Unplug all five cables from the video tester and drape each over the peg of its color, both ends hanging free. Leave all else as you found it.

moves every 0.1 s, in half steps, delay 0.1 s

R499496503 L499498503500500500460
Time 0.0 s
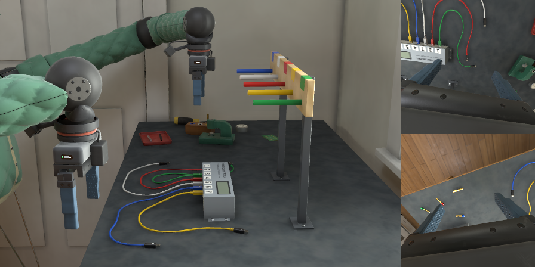C516 R449592446500600500508500600110e333567407 L498579604500600500508500600110e451540721

L496510491500498500460
L493528470500498500460
L491550449500496500460
L491566434500494500460
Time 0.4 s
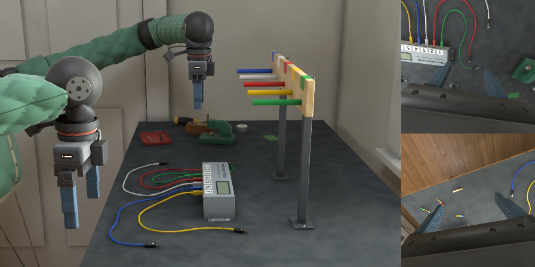C516 R449592446500600500508500600110e333566407 L498585598500600501506499600060e454542716

L489574426499494498460e537528434
R496496502 L489574424497494499500e535528430
L488576427497494499500e533532431
L488580429500492500500
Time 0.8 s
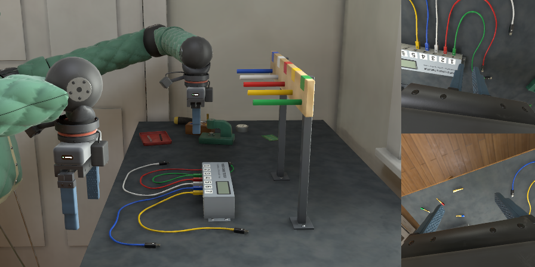C516 R449592446500600500508500600110e333566407 L496600584500600500502500600020e459545707

L492572447500494500500
L494562472497496499500
L497540493497496499500
L498514501
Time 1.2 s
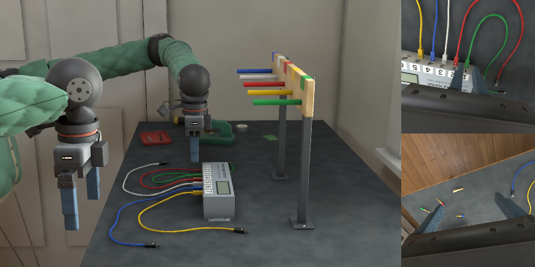C516 R449592446500600500508500600110e333567407 L495615574500600500498500600020e464552697

hold
hold
hold
hold
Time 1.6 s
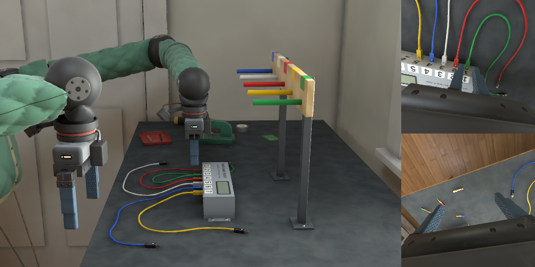C516 R449592445500600500508500600110e333567407 L495616574500600500498500600020e464554697

hold
L497494503
hold
L497496503
hold
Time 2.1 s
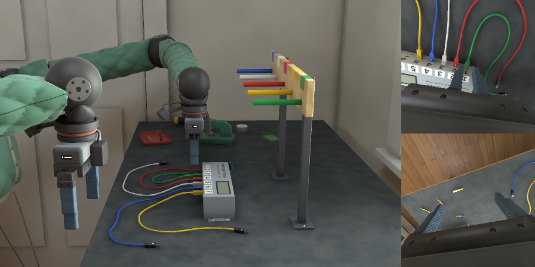C516 R449592446500600500508500600110e333567407 L495616574500600500498500600020e464553697

hold
L504512500500502500500
L509528500
L509536500500502500500
L504530500
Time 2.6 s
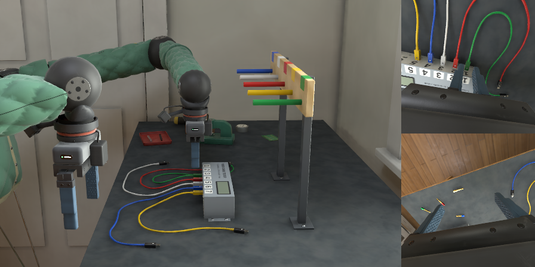C516 R449592446500600500508500600110e333567407 L496619574500600500498500600020e464555697

L501526502
L499522503
L499512503e504508489
hold
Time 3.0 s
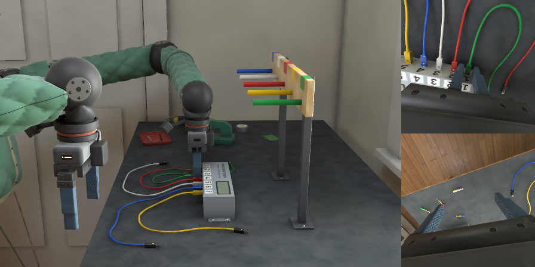C516 R449592446500600500508500600110e333567407 L497625574500600500499500600020e465559697

hold
L498498501500500500480
hold
hold
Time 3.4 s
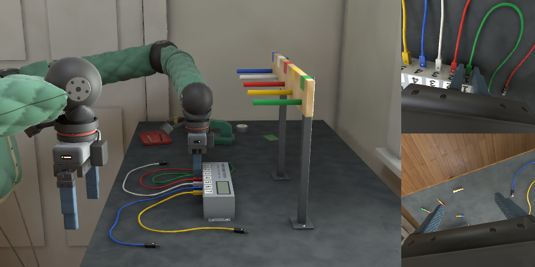C516 R449592446500600500508500600110e333567407 L497626574500600500499500600020e465558696

hold
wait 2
L486496502
L475498502
L466504502
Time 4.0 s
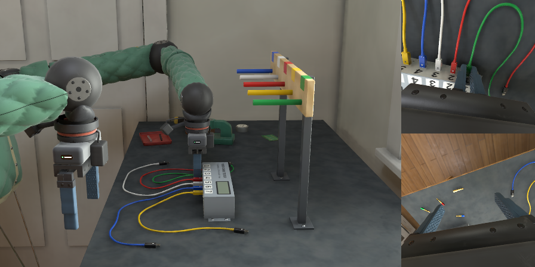C516 R449592446500600500508500600110e333567407 L497626574500600500499500600010e465558696

L470514502
L485524500
L496530500500502500510
L499518503
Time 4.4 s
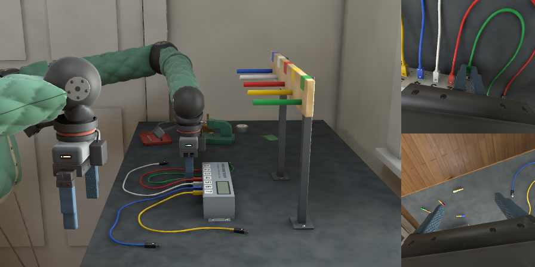C516 R449592446500600500508500600110e333567407 L491629574500600500499500600010e465560697

L497506503
hold
hold
hold
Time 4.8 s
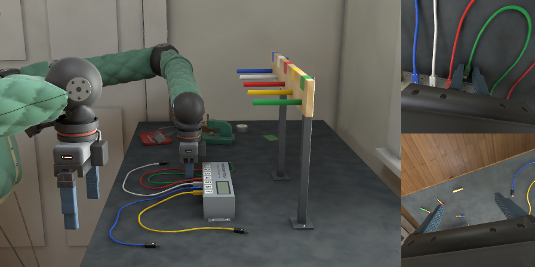C516 R449592446500600500508500600110e333567407 L491632574500600500500500600020e465561697

hold
L499478503
L498458501
L501448497
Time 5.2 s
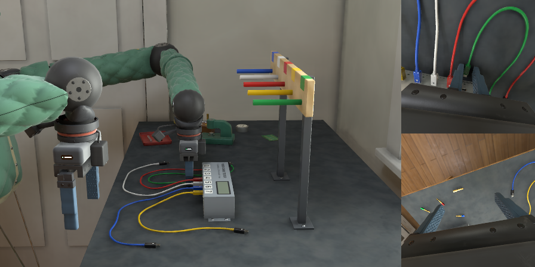C516 R449592446500600500508500600110e333567407 L491629574500600500500500600020e465561697

L507448490e501478482
L517462475
L526480465
L523500468
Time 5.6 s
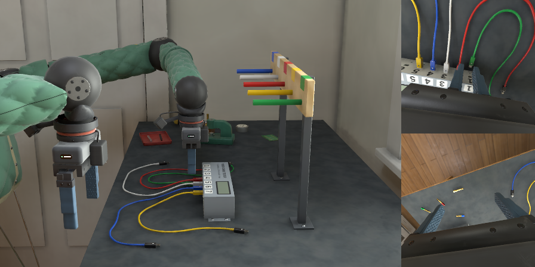C516 R449592446500600500508500600110e333567407 L494621570500600500500500600020e465556694

L514514483
L505522496
L498524501
L496514502
